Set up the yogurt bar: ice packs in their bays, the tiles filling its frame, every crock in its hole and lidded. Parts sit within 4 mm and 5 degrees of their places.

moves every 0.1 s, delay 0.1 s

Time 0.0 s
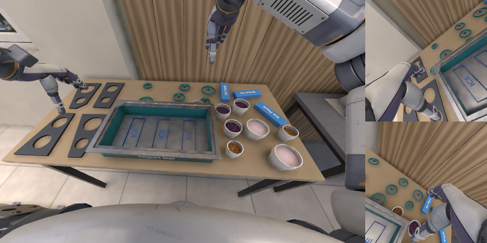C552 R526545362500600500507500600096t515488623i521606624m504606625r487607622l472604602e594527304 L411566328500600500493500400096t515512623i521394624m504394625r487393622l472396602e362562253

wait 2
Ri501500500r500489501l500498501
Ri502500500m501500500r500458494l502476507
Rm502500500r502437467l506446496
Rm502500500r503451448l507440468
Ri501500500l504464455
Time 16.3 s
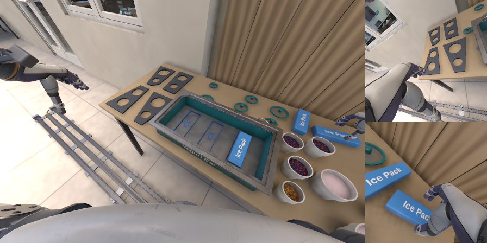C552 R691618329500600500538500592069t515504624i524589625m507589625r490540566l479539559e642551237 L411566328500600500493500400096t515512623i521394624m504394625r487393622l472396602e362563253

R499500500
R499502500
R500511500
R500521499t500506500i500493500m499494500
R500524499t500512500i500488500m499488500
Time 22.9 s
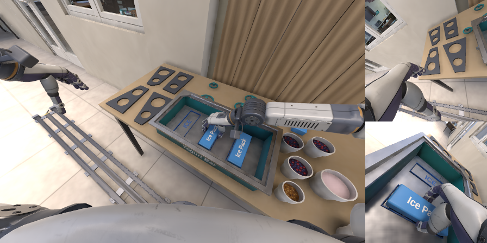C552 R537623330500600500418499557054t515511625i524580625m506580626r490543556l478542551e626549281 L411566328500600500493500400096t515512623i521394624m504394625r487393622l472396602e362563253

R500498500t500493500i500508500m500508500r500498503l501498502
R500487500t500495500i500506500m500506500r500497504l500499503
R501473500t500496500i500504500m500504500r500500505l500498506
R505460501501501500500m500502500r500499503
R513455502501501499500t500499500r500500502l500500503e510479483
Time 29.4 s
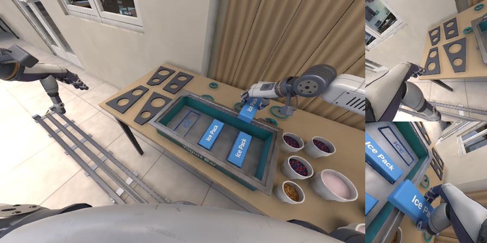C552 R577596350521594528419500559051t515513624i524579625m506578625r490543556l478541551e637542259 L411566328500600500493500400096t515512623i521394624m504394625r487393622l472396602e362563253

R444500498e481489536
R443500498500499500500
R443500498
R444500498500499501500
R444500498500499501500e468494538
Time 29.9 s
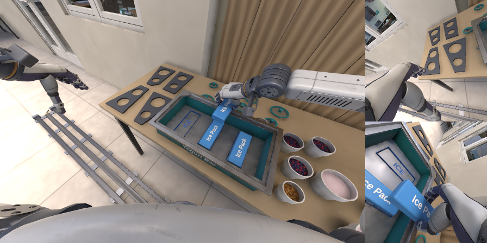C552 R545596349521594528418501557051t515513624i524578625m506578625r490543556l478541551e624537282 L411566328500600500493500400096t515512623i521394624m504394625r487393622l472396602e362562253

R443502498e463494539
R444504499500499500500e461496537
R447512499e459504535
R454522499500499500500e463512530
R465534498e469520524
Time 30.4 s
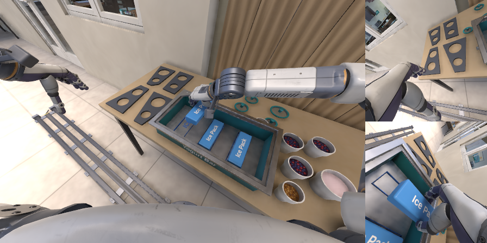C552 R517600349520594528417501556051t515513624i524578625m506578625r490543556l478541551e604537301 L411566328500600500493500400096t515512623i521394624m504394625r487393622l472396602e362563253

R476541499e476527518
R487538499e485525511
R494529499e494519505
R499514500
R500504499t500523496m500489497
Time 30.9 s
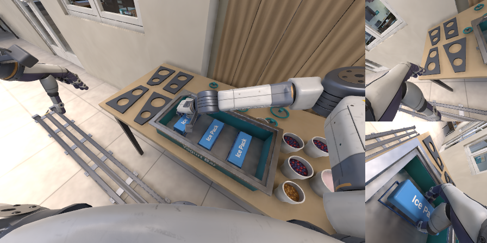C552 R508617349520594528417501556051t515513624i524578625m506578625r490543556l478541551e597547306 L411565328500600500493500400096t515512623i521394624m504394625r487393622l472396602e362562252

hold
hold
R500500502t501525495m500488497
R499501504
R499503503t501524496
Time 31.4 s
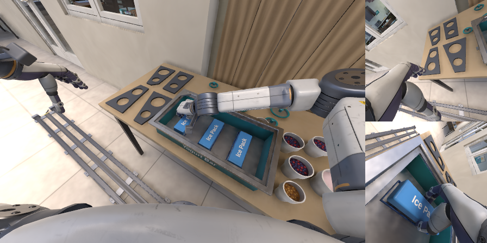C552 R508618349519594528417500556050t515513624i524578625m507578625r490543556l478541551e596547307 L411565328500600500493500400096t515512623i521394624m504394625r487393622l472396602e361562253

R499505501
R500507500
R500508499
R500508499
R500506500
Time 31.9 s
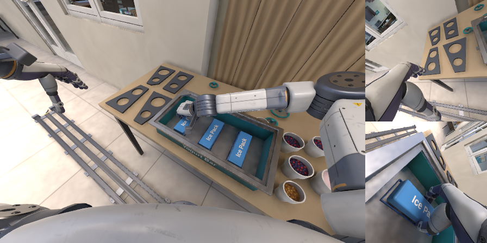C552 R507621350519594528417500556051t515513624i524578625m507578625r490543556l478541551e596550307 L411565328500600500493500400096t515512623i521394624m504394625r487393622l472396602e361562253

R500503500
hold
Rt501525495
hold
R500501500t501519497i499491499m499491498
Rt500507500i500497500m500497500
R500500500t500499500i500501500m500501500
Rt500497500i500503500m500503500
Rt500496500i500505500m500505500
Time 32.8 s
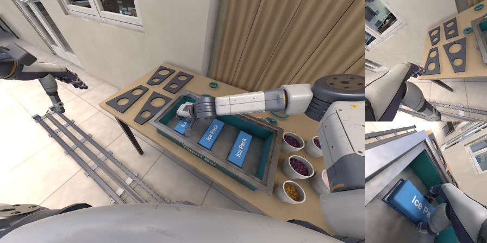C552 R507622350519594528417500556055t515510624i524580625m507580625r490543556l478541551e596551307 L411565328500600500493500400096t515512623i521394624m504394625r487393622l472396602e362562253

Rt500493500i500509500m500509500r500498504l500500503
R500498500t500495500i500506500m500507500r500499504l500499503
R500489500t500498500m500503500r500498507l501498506
R500479500t500495500i499506500m500506500
R503478500t500495500i499507500m500506500r499500503l500500503e505483497
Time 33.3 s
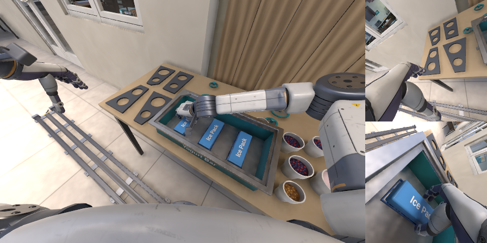C552 R507618350519594529417500556071t515503625i524589626m507589626r491540563l479539557e596548307 L411565328500600500493500400096t515512623i521394624m504394625r487393622l472396602e361562253

R509483500r500500502l500500502e508485495
R523485500498501501500i500502500r500500502e519487488
R536483501497503502500e533487479
R547480501496504503500r500500501l500500501e538485472
R550480500496503503500
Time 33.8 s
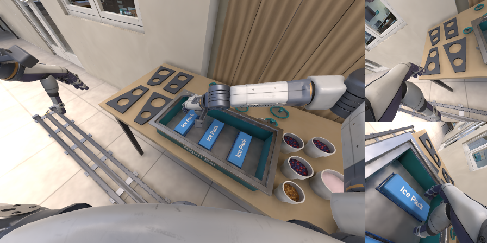C552 R521610350518595525419500558080t515499625i523595626m507594625r490540565l479539559e608541299 L411566328500600500493500400096t515512623i521394624m504394625r487393622l472396602e362563253

R552479501496503503500
R552480501496503503500
R553480502496504502500
R552481502496504502500e529496463
R552481502496504503500e525498464
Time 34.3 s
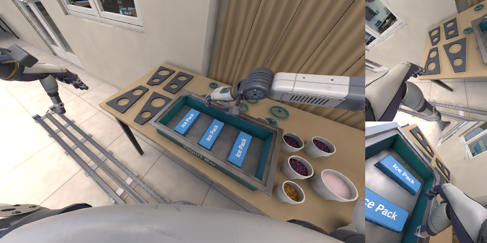C552 R547600350514597518422500563080t515499625i524595626m507594625r490540566l478539560e626538280 L411566328500600500493500400096t515512623i521394624m504394625r487393622l472396602e362563253

R552481501496504503500e522501465
R553481501496504503500e520502465
R552481501496503503500e516503469
R553482501496503503500e513503472
R552482501497503502500
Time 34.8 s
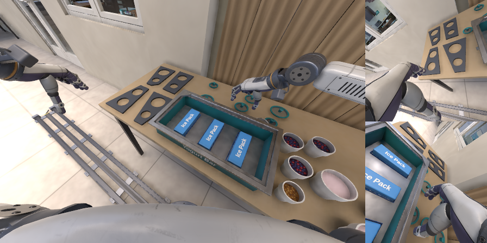C552 R574590350509599510426500568080t515499625i524595626m507594625r490540566l478539560e635539263 L411566328500600500493500400096t515512623i521394624m504394625r487393622l472396602e362563253

R553482501497504502500
R552482501496504503500
R553481501496504503500
R553481501496503503500
R552482501497503503500
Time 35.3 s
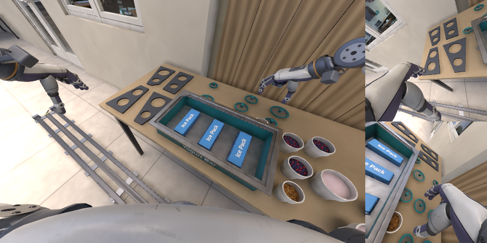C552 R598582350505600505430500572080t515499625i524595626m507594625r490540566l478539560e638541255 L411566328500600500493500400096t515512623i521394624m504394625r487393622l472396602e362563253

R550483501497503503500
R540486501497503502500e499494501
R527491501498502501500
R514494501
R505498500500501500500
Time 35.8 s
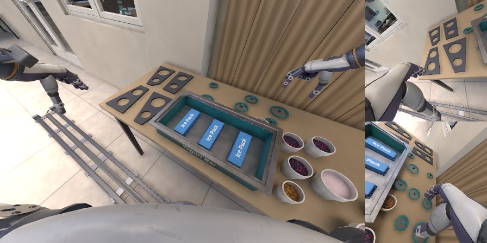C552 R618574350500600500434500575080t515499625i524595626m507594625r490540566l478539560e638540254 L411566328500600500493500400096t515512623i521394624m504394625r487393622l472396602e362563253

R500500500
hold
B500500499
B501502494
B503506484
B506510472
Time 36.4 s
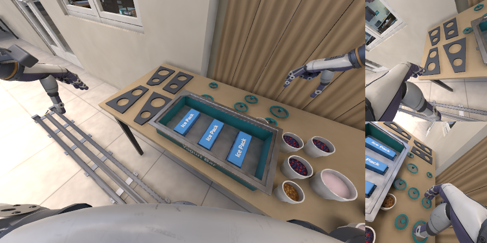C552 R619574350500600500434500575080t515499625i524595626m507594625r490540566l478539560e638540254 L411566328500600500493500400096t515512623i521394624m504394625r487393622l472396602e362563253

B509515460
B510519450
B511523441
B512527432
B512531426
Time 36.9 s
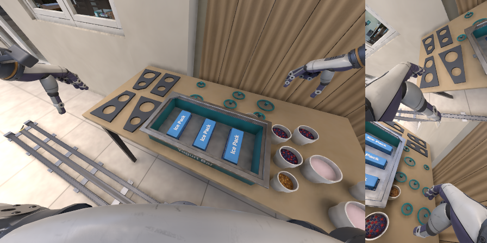C552 R619574350500600500434500575080t515499625i524595626m507594625r490540566l478539560e638540251 L411566328500600500493500400096t515512623i521394624m504394625r487393622l472396602e361563257

B511533421
B510535418
B508536417
B505536420
B503535421
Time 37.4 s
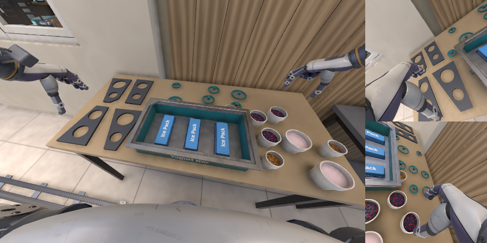C552 R619574350500600501434500575080t515499625i524595626m507594625r490540566l478539560e638540250 L411566328500600500493500400096t515512623i521394624m504394625r487393622l472396602e361562257

B501533425
B499529431
B498526440
B497522448
B497517460
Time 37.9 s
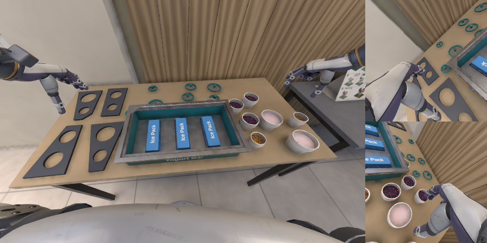C552 R619574350500600501434500575080t515499625i524595626m507594625r490540566l478539560e638540251 L411566328500600500493500400096t515512623i521394624m504394625r487393622l472396602e361563255

B498512470
B498507482
R501501501
hold
hold
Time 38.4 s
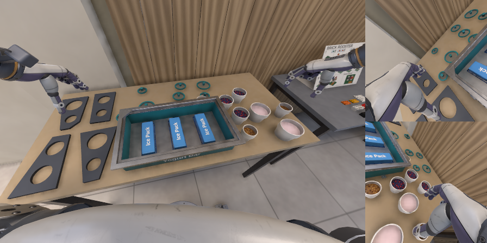C552 R619574350500600501434500575080t515499625i524595626m507594625r490540566l478539560e639540254 L411566328500600500493500400096t515512623i521394624m504394625r487393622l472396602e362563253

hold
hold
hold
hold
Lr500504501
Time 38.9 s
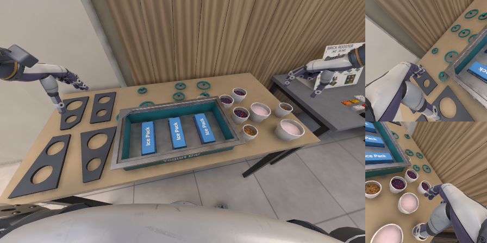C552 R619574350500600500434500575080t515499625i524595626m507594625r490540566l478539560e638540254 L411566328500600500493500400096t515512623i521394624m504394625r487393622l472396602e362563253

Li501500500m501500500r500524499l501512505
Li502500500m502500500r501557481l505543504
Li502500500r502558455l507562480
Lr503535451l505548456
Lr501510470l502519459
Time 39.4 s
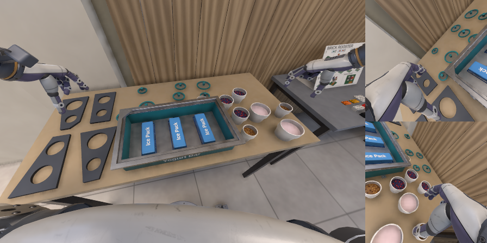C552 R619574350500600500434500575080t515499625i524595626m507594625r490540566l478539560e638540254 L411566328500600500493500400096t515512623i523395624m506394625r489457589l478454594e362563253

Lr501501490l500501478
Ll500499493
L497502502t500492501i500511501m500508500r500499496l501499496
L489509507500498500500t500488501i500515501m500512500r500499496
L479517513500496500500t500486501i501513500m500512500
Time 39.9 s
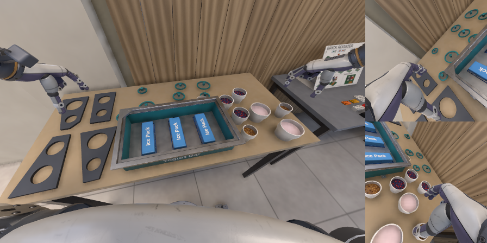C552 R619574350500600500434500575080t515499625i524595626m507594625r490540566l478539560e638540254 L410566328500600500493500400092t515507624i523402626m506399625r490460568l479461560e362565253

L470525518500495500500t500488500i501509500m500512500
L464529522500494500500t500494500i500505500m500505500
L461531524500493500500t500495500i500503500m500505500
L461531524500493501500t500494500i500503500
L461531524500493501500t500499500i500501500m500501500
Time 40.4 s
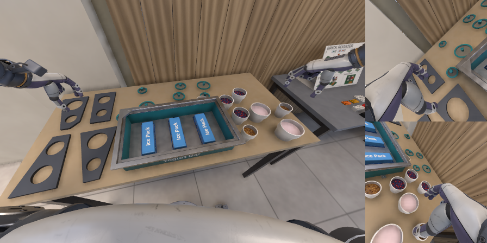C552 R619574350500600500434500575080t515499625i524595626m507594625r490540566l478539560e639540254 L394580339501600500504500400065t515493624i524414625m506412625r490460566l479461559e365579252

L462531523501493501500t499500500m501502500
L462531524501493501500t500501500
L461532524501493501500
L460531525500493500500
L461531524500493500500
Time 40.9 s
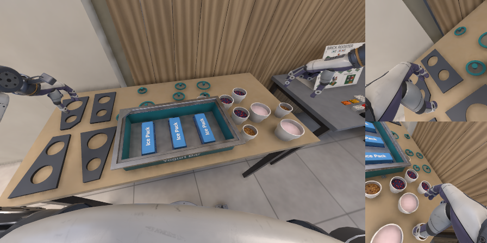C552 R619574350500600500434500575080t515499625i524595626m507594625r490540566l478539560e638540254 L374596351500600500516500401062t515492624i524415625m507415625r490460566l479461559e367583253

L461531524501493501500
L462531524501493501500
L461530525501493501500
L461530525501493500500
L462531524501493501500
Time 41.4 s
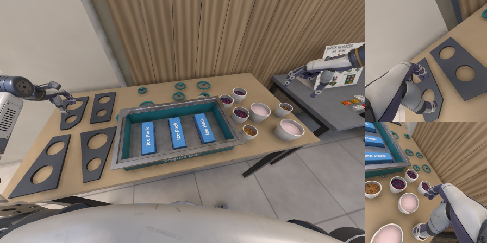C552 R619574350500600500434500575080t515499625i524595626m507594625r490540566l478539560e638540254 L354612363500600499528499404062t515492624i524415625m507415625r490460566l479461559e371586262

L465528522501494501500
L472521518500495501500
L481513513
L491506507501498501500
hold
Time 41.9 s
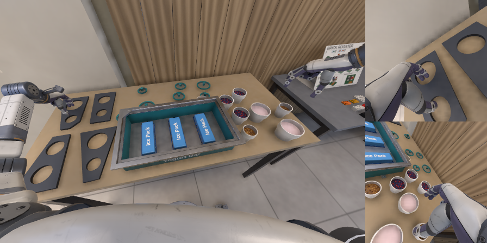C552 R619574350500600500434500575080t515499625i524595626m507594625r490540566l478539560e639540254 L340624372500600499535499406062t515492624i524415625m507415625r490460566l479461559e376587273

hold
hold
hold
L499509500
L499517500
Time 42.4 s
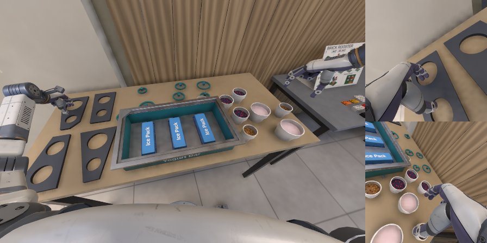C552 R619574350500600500434500575080t515499625i524595626m507594625r490540566l478539560e638540254 L340624372500600500536500407062t515492624i524415625m507415625r490460566l479461559e376587273

L500520500
L500514500
L500507500
hold
Lm499500500
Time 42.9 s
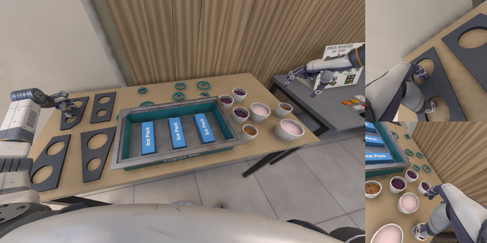C552 R619574350500600500434500575080t515499625i524595626m507594625r490540566l478539560e638540254 L339630372500600500536501407062t515491624i524415625m507415625r490460566l479461559e376589273

Lt500494500i500506500m499506500
Lt500488500i500512500m500512500
Li500512500m500512500
Lt500489500i500511500m500511500
L500504501t500493500i500501500m500501500
Lt501485498i499506499m500506498r500500498l500500499
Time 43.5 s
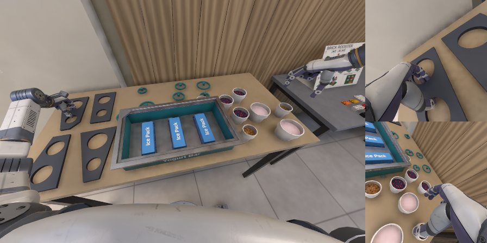C552 R619574350500600500434500575080t515499625i524595626m507594625r490540566l478539560e638540254 L339630372500600500536500407043t515485625i524427626m506427626r490460566l479461559e377589273

Lt503469492i498513496m499513495r500500497l500500497
Lt504458485i498520494m499519492r500500497
Lm499519493r500500497l501500498
Lt505458485i498522494m499522493r500500497l501499498
L500504501500500500500r500500497l500500498
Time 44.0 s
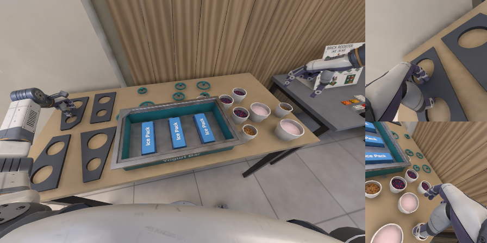C552 R619574350500600500434500575080t515499625i524595626m507594625r490540566l478539560e638540254 L339630372500600500536500407040t515482624i523428625m506427625r490460562l479461556e377589273

Lm499522492r500500497l500500498
hold
L500501500t504461487i499519495m500519493r500499497l500499498
L501489500t504463488i499518495m500518493l500499498
L502474500500502500500t503464488
L509456497501508500500t502468491i498516496m499516495r499499498l500499499
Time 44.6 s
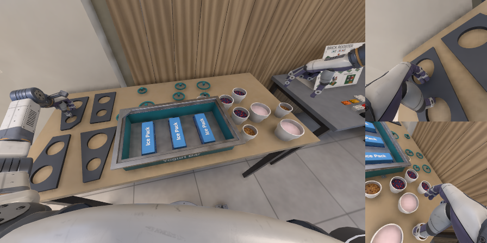C552 R619574350500600500434500575080t515499625i524595626m507594625r490540566l478539560e639540254 L340628372500600499536499407040t515483624i524428625m507427625r491459558l479459552e376588273

L519446491501516500500t503465489i498517495m499517494l500499499
L530451486500524500500t503466490r499499499
L537462484500530500500i499517496r500498499
L541473484500534499500
L542479483500535499500
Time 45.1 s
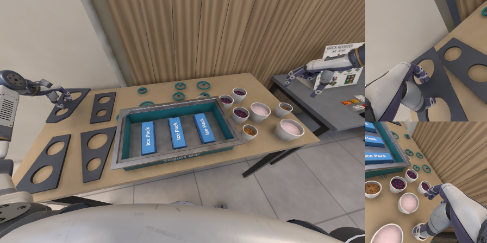C552 R619574350500600500434500575080t515499625i524595626m507594625r490540566l478539560e639540254 L353606366499600500500500400040t515483624i523428625m507427626r490457556l478458551e371582267

L542485482500535499500
L542488482500535500500
L542491483500535499500
L542493483500535499500t502467491i498516496m499516494
L542495482500535499500
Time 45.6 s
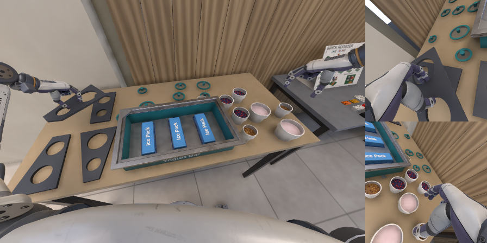C552 R619574350500600500434500575080t515499625i524595626m507594625r490540566l478539560e639540254 L372600358499600500447500415040t515483624i524428626m507427626r490457556l478458551e370582266

L543496482500535499500
L542497483500535499500
L542498483500535499500
L542499483500534500500t503466490i499517496m499517494e503497511
L542499483499534500500t503465489i499517495m499518493e500490510
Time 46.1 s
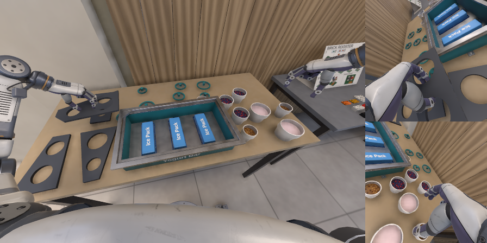C552 R619574350500600500434500575080t515499625i524595626m507594625r490540566l478539560e639540254 L395599349500600501406500467040t514483624i523428626m507427626r490457556l478458551e373584271

L542499482499535499500e499486511
L542500482500535499500e501486513
L542500483500534499500t504463488i498518495e502486515
L542500483500534499500e504486518
L542500482499535499500e507487521
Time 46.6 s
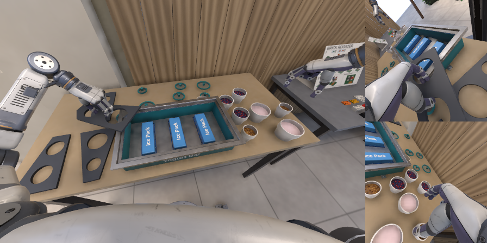C552 R619574350500600500434500575080t515499625i524595626m507594625r490540566l478539560e639540254 L416599340499600500404499526040t515483624i523429625m507427626r490457556l478458551e374577278

L542500482499535499500e510488523
L542500483500534499500e512488525
L542501483500534499500e514488526
L542502483500534500500e517487528
L539502484499532500500e519484529
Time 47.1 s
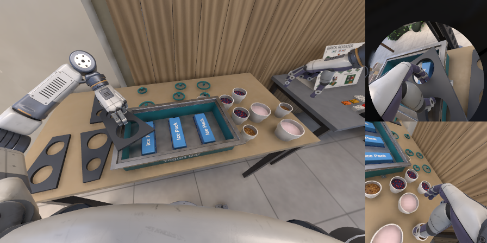C552 R619574350500600500434500575080t515499625i524595626m507594625r490540566l478539560e639540254 L438600331500600500437500578040t515482624i523428625m507427626r490457556l478458551e380570291

L531503487499525500500e516486523
L523505490500518499500e513490517
L512504495500510499500e507497508
L504501498e503499503
Le500499500
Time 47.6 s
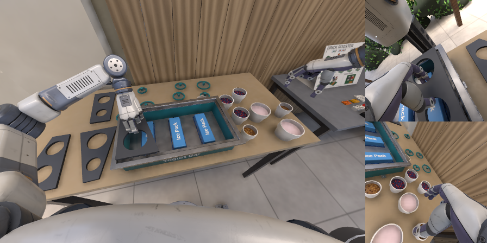C552 R619574350500600500434500575080t515499625i524595626m507594625r490540566l478539560e638540254 L450602325500600500467500594040t515482624i523428625m507427626r490457556l478458551e386566298

hold
hold
hold
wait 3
L500503499
L501508498499500499500e498497499
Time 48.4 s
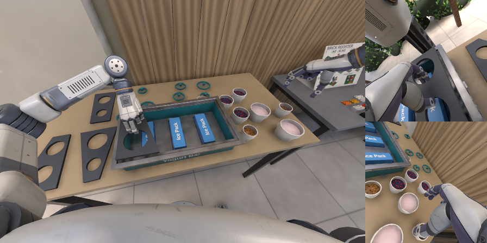C552 R619574350500600500434500575080t515499625i524595626m507594625r490540566l478539560e639540254 L450603325500600500467500594040t515482624i523428625m507427626r490457556l478458551e386566298

L501511499e498497499
L500510500e498496499
L499507500
L498504499
L498502499
